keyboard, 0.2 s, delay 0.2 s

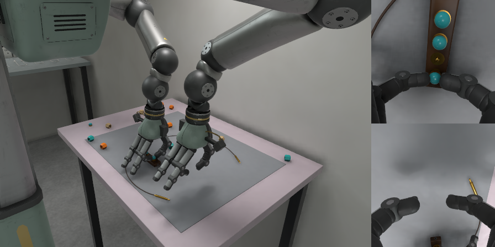R 25 422 589, -5 100 -5, -74 -7 -67, 29, tips 0 -25 129, 23 103 129, 0 22 131, -23 100 131. L -96 472 722, -6 100 -5, 74 8 67, 10, tips 0 16 128, 23 -89 140, 0 -11 130, -23 -86 142. Base. Camera 487, 1 43 90, 100 -2 0

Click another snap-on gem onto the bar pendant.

L> d1 r4 w1 z4 thumb 0 1 0
